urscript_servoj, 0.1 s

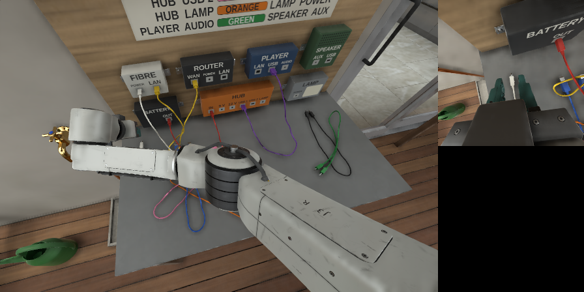R joints -16 58 -72 55 21 -77 78, 950 384 103, 54 -6 -84, -9 -100 1, 29. Torso joints 494. Base. Head -14 57. Camera 510 178 602, 53 -13 -84, -24 -97 0
servoj([-0.2849, 1.0080, -1.2504, 0.9671, 0.3728, -1.3503, 1.3651])
rq_move(177)
set_torso([0.494])
set_base([0.000, 0.000, 0.0000])
set_head([-0.2437, 0.9953])

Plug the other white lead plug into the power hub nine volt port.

servoj([-0.3213, 0.9988, -1.2543, 0.8771, 0.3696, -1.2759, 1.3756])
